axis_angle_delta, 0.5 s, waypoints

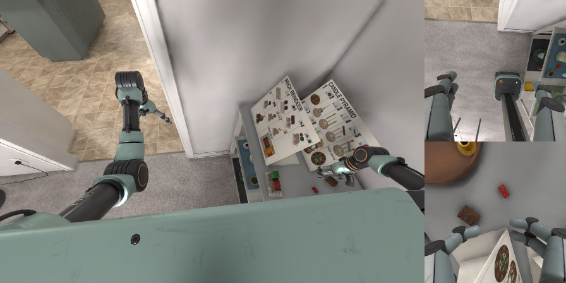R 279 -596 79, -2 2 -100, 24 97 2, 43, tips 0 -31 130, 12 29 130, -12 30 131. L 578 227 232, 0 0 -100, 0 -100 0, 126, tips 0 75 145, 12 -74 147, -12 -74 147. Base. Camera 118 -8 817, 49 -5 -87, -10 -99 0

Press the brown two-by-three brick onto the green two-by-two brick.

right position: -1.0 -4.9 -1.0; rotation: -0.01 -0.04 1.00 35.4; thumb: 0.0 0.0 0.0; index: 0.0 0.1 0.0; middle: 0.0 0.0 0.0
left position: 0.0 0.0 -0.1
base: -0.1 0.0 0.0
